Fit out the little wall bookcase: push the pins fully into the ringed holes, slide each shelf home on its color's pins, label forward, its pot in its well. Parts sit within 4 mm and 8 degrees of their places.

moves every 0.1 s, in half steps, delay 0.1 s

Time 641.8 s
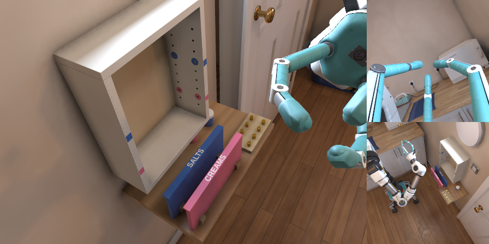C546 R518535282444476420455589505024t500482699i516509700m484509700e624610320

R432524658347482429500e548520455
R421576678339482426500e551518452
R414634685333480424500e552516451
R412700681326480419500e555514448
R424758664323482419500e557510449
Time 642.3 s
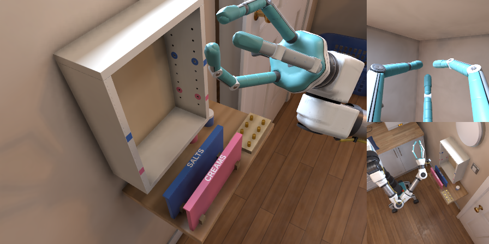C546 R503539317429441462501554416024t500482699i516509700m484509700e633613312

R456780654335496428500e561506448
R513742671373522441500e565498452
R561686702421548443500e559490463
R589644725463558438500
R600628719484556431500e524488493
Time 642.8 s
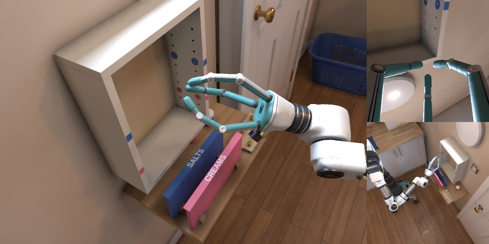C546 R495590357406469516500453412024t500482699i516509700m484509700e644614303

R610624701492548426500e510492501
R620614674490538428500e503496503
R630606641487528431500e501496504
R631598609483520435500e500496506
R631588578479512442500e501494507
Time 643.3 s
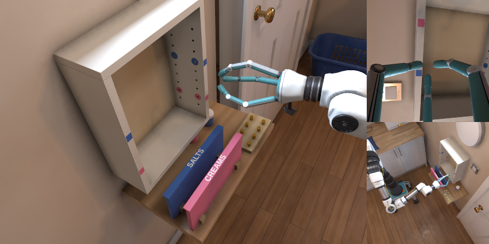C546 R518619399413517546451457424024t500482699i516509700m484509700e648611303

R629578552476504448500e501494507
R622564531476498453500e500494508
R610556514476494459500e497494508
R599550503476494465500e494498508
R589544496476494470500e490502507
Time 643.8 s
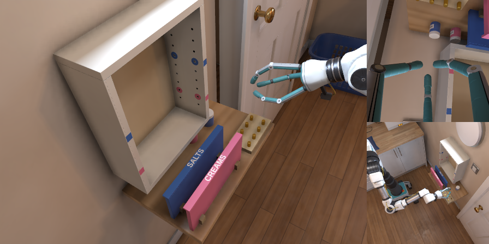C546 R544638411427553543436467431024t500482699i516509700m484509700e648611304

R581538490477494475500e487504507
R571532486480494477500e487504507
R561528482482494482500e487504507
R551522480484494484500e489502506
R541516482486494489500e490502507
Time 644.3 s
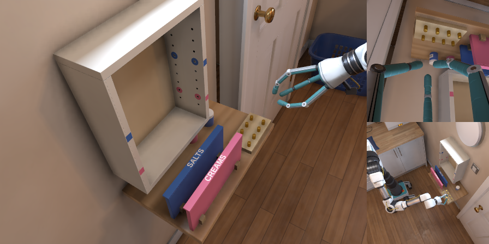C546 R561647409436571531433469433024t500482699i516509700m484509700e646612304

R530510484489496492500e492500506
R521506487492496494500e494500506
R514502492
hold
hold
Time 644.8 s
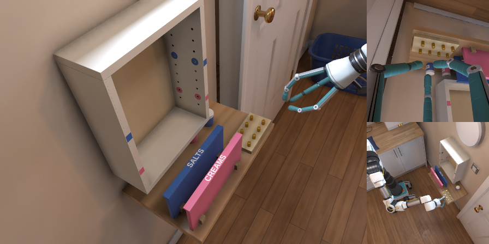C546 R568651406440576523433468433024t500482699i516509700m484509700e645612304

R500498497
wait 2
R484512507
R469530517
R449552531
R438566542
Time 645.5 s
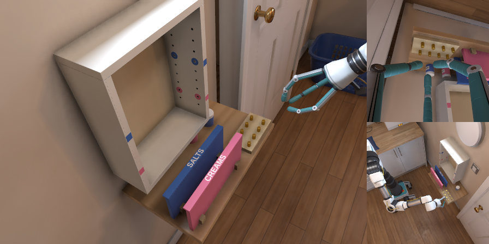C546 R566653407440577523433467433024t500482699i516509700m484509700e643613306

R432578545
R435586542501502499500
R452588531
R470584518
R486572506
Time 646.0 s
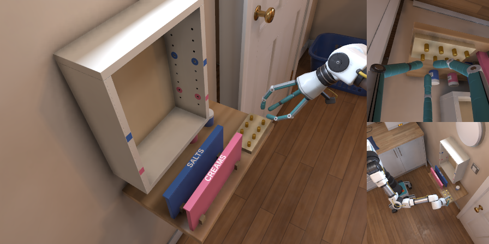C546 R554669416440577522433467433024t500482699i516509700m484509700e630614313

R494558500
R497536497e476508501
hold
R500502497
hold
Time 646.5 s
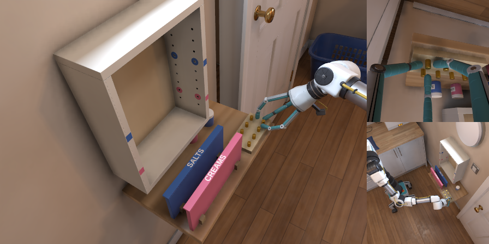C546 R552681417440577523433468433024t500482699i516509700m484509700e625616313

hold
hold
R501496496
R501494496
hold
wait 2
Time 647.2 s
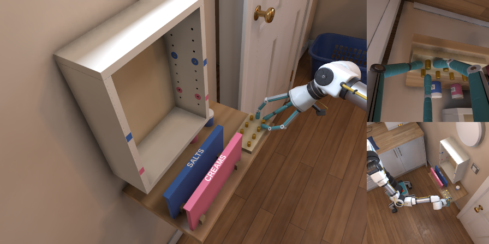C546 R552681417440577523433468433024t500482699i516509700m484509700e625616312

hold
hold
hold
R501494499
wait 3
Rt500507500i493496500
hold
hold
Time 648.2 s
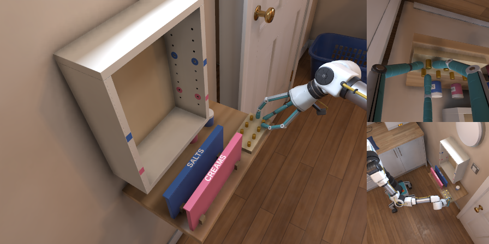C546 R552680417440577523433468433019t500486699i513507700m484509700e625616313

Rt500503500i497498499
Rt500504500i496497498
Rt500505499i494495497
Rt500506499i494494497
Rt500506498i493493497
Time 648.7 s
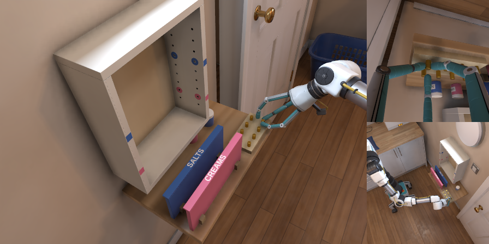C546 R552680417440577523433468433015t500489700i510507700m484509700e625616313

Ri493492497
hold
hold
R499486496
R499474496
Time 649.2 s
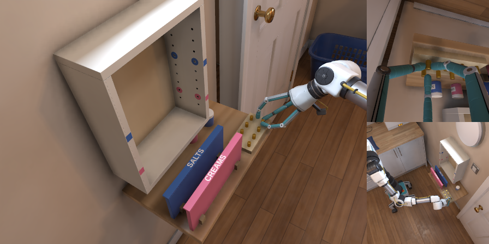C546 R552680417440577523433468433015t500489700i510507700m484509700e625616313

R499462496
R499452493503498497500
R493438487510498493500
R486422477518496484500
R473404465528496477500e527504482
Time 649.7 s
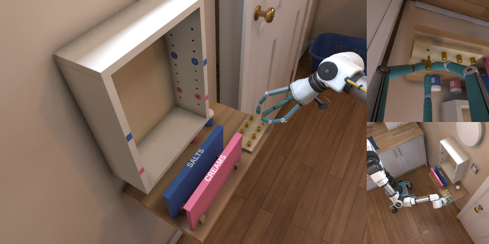C546 R552672417442577525433471432015t500489700i510507700m484509700e627615312

R460390455535494470500e521504482
R442388445541494465500e506508486
R425394439544494462500e487508496
R404414432542494463500e465514501
R390432432542494466500e443518506
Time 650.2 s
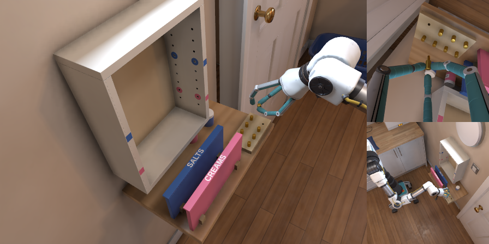C546 R543652408459580544433506426015t500489700i510507700m484509700e631617309

R377454431540494469500e424522506
R373468432538494470500e409522506
R370478432535494470500e398522503
R369482433535494470500e390520500
R366484442537494469500
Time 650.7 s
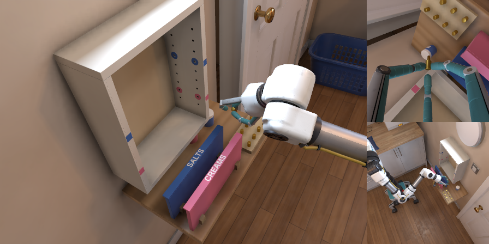C546 R519644396474573563441539430015t500489700i510507700m484509700e615621310

R364486455541494467500
R363490484545492463500
R367494514550492459500
R374498547552492456500
R387500568552492456500
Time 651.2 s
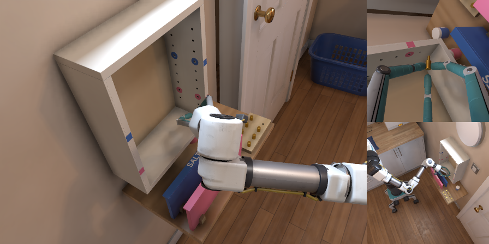C546 R493642393488556582458572444015t500489700i510507700m484509700e589621310

R407502576550492459500
R428502575544492465500
R458502568534492472500
R483502557525494477500
R499500535516496487500
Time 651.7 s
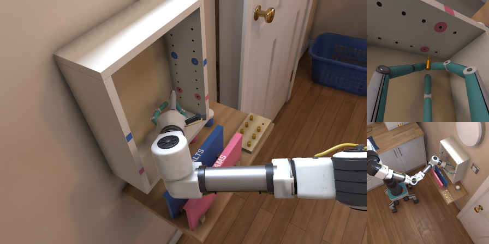C546 R476641408495530595482594470015t500489700i510507700m484509700e567613313

R503498517
hold
hold
hold
hold
hold
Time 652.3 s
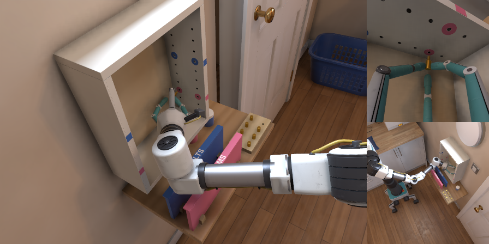C546 R476641412495525597486596474015t500489700i510507700m484509700e565611314

R503498500
R504498504
R506498508
R507498510
R506496508
R507496507
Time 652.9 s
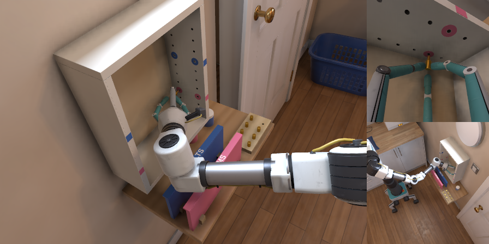C546 R477641414495525597486596474015t500489700i510507700m484509700e565611314

R506496506
R506496503
R504498501
hold
hold
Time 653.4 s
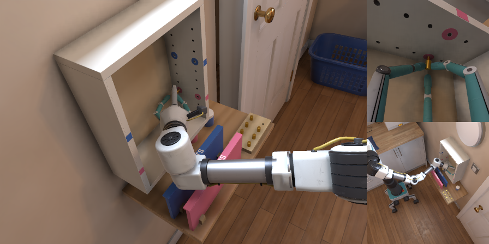C546 R478641415495525597486596474015t500489700i510507700m484509700e566610315

hold
R504496501501498499500
R507496504501496499500
R510496507
R510496507
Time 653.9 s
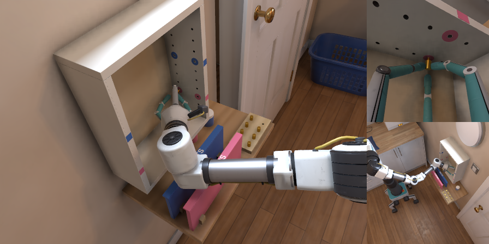C546 R479641416494525597487596474015t500489700i510507700m484509700e567610315

R508496506
R506498506
hold
hold
hold
Rt500500499i500499500
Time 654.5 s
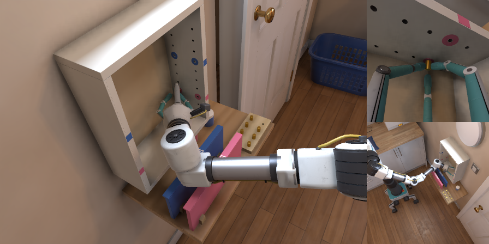C546 R480641417493525597487596474015t500489700i510507700m484509700e568610316

R501498499t500501500i500500501
Rt500499500i501500500m499501500
R500496497t500499500i501500499m498501500
Rt500498500i502501499m497502500
Rt500498500i503501500m497502500
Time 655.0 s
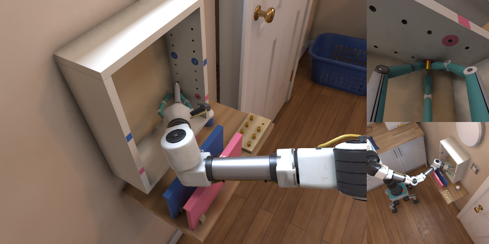C546 R480641417493525597487596474018t500487700i511508700m483510700e568610316

Rt500494500i505502500
Rt500495500i504501500m501500500
Rt500497500m502499500
Rm503498500
R494496486499500501500
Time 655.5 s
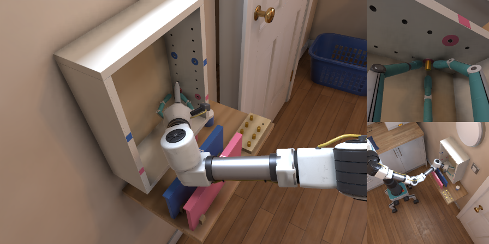C546 R480641417493525597487596474026t500481700i516510700m482511700e568610316

R484496467m502499500
R493496445490502507500
R516494428479504518500
R547490417465506530500
R574488410455508540500
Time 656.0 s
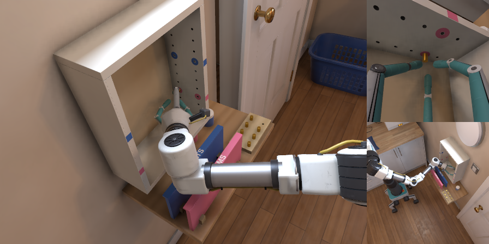C546 R479641409493532595481593468025t500481700i516510700m484509700e570613314

R591486412449508542500
R602490421448508544500
R613492441448508544500
R624498463448510544500
R633500492449510542500
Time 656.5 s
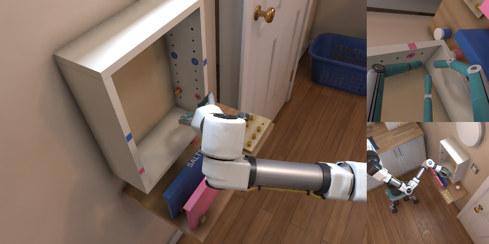C546 R498642393483560578455566440025t500481700i516510700m484509700e592621311

R636504514453508538500
R634508533458508537500
R634512544459506535500
R630522548458506537500
R624534554453508538500e598474490
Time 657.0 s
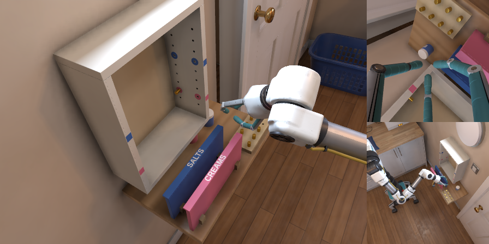C546 R525646396468576557438529427025t500481700i516510700m484509700e618621309

R612556555450508541500e572478490
R593576557448508544500e544484496
R574594551452508542500e520490503
R552602544456508538500e496496510
R534602531466506528500e480500511
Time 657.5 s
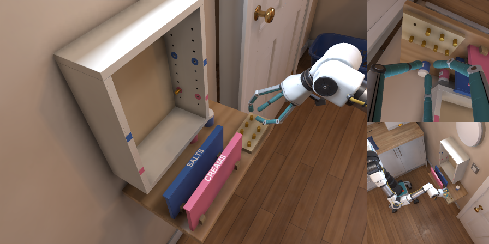C546 R544660406448579532432485428025t500481700i516510700m484509700e633617308

R518596518479504518500
R507582507489502508500
R503566500496502504500
R501544499
R500524497
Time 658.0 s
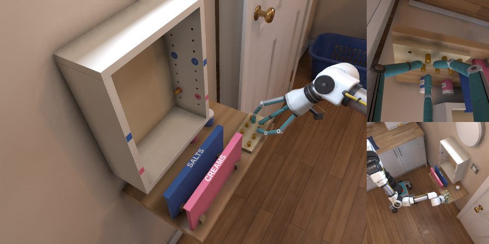C546 R546678409440577523433468433025t500481700i516510700m484509700e629618309

R500508497
hold
hold
Rt500508500i493496500
hold
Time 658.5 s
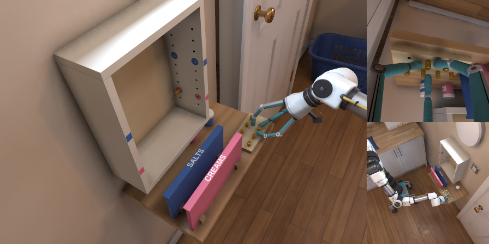C546 R546681410440577523433468433024t500482700i516510700m484509700e628618308

hold
Ri497498500
Rt500503499i496496499
Rt500505498i495494498
Rt500506497i494493497
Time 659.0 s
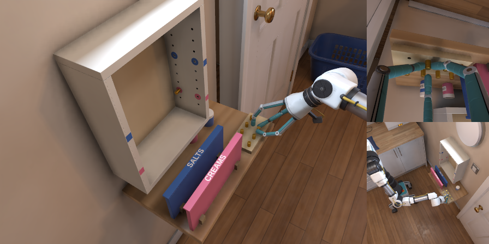C546 R546681409440577523433468433016t500488700i510507700m484509700e628618308

Rt500506497i494492496
Rt500506497i493491495
hold
hold
hold
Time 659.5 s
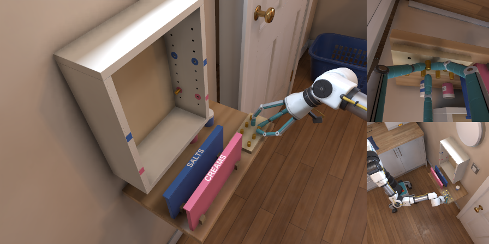C546 R546681410440577523433468433015t500489698i510506699m484509700e628618308

R500486497
R500476497
R500464497
R499454496503500497500
R494440489508498492500
R486426480517496486500
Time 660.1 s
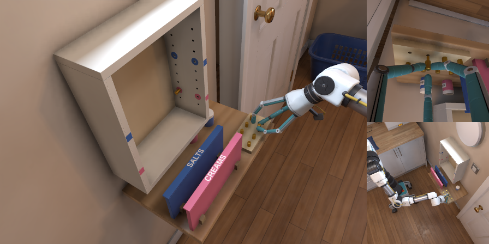C546 R546676410440577523433468433015t500489698i510506699m484509700e629617309

R475408466525496477500e518500490
R463394458535494470500e510502490
R445390450542494463500
R426396443547492459500
R405410442551492458500
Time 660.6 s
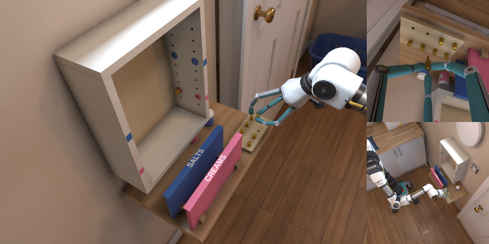C546 R542659405452580536432492427015t500489698i510506699m484509700e633617307

R391428439551492458500e426516517
R378448441551494458500e404522514
R371462442550494459500e385524510
R366474445550494459500
R367480449550492459500
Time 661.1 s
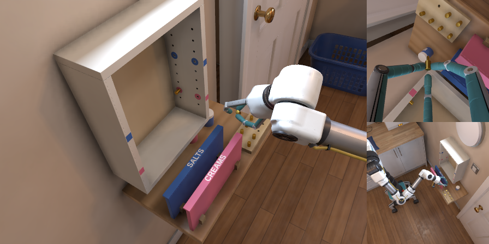C546 R522645395473574561440537429015t500489698i510506699m484509700e617620310

R373484463551492458500
R384488480552492456500
R400494504555492456500
R415498523552490456500
R438500537550490459500
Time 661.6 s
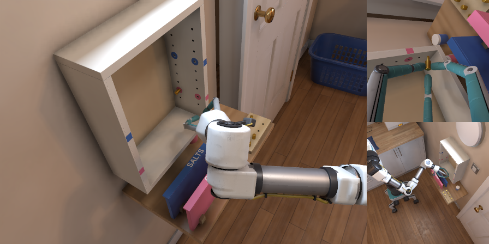C546 R498642390490554584461575447015t500489698i510506699m484509700e592621311

R458500545544492465500
R482502547534494472500
R499502544527496479500
R506500528516496487500
R506498514
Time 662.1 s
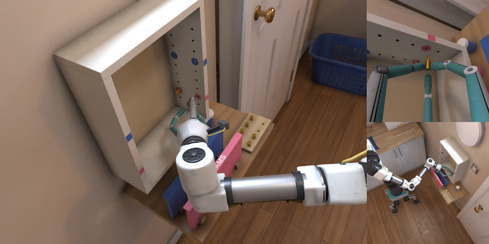C546 R490641400496529596484594471015t500489698i510506699m484509700e581617313

hold
R501496499
hold
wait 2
R504498501
R507500504
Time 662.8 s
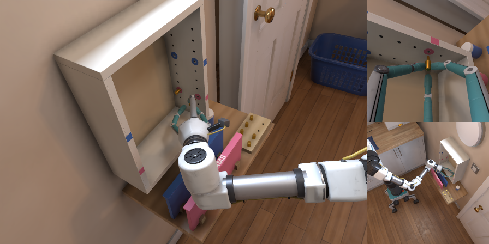C546 R490641402495526596487596474015t500489698i510506699m484509700e582617314

R510500510
R510498510
R508498508
R506498506
R506498506
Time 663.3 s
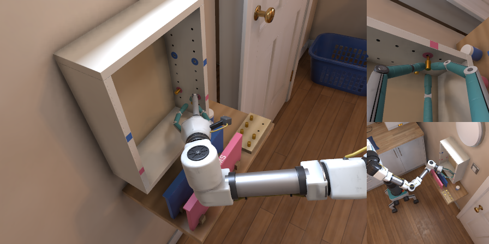C546 R492641404495526596487596474015t500489698i510506699m484509700e583617315

R504496504
hold
R503496500
hold
hold
hold
